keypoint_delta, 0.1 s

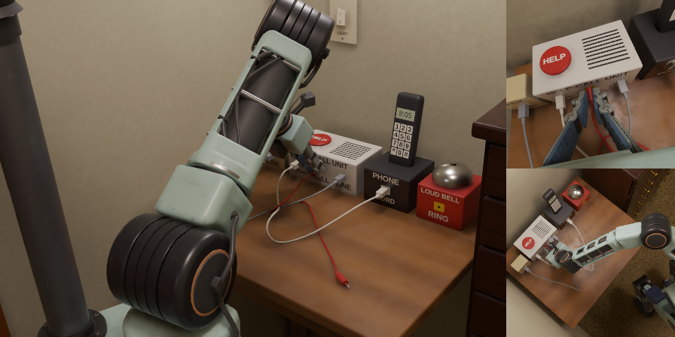R 87 648 1251, 40 80 44, 74 0 -67, 11. Camera 707, -3 46 89, 100 7 0

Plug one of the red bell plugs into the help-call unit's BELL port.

R510500510511496496494496511
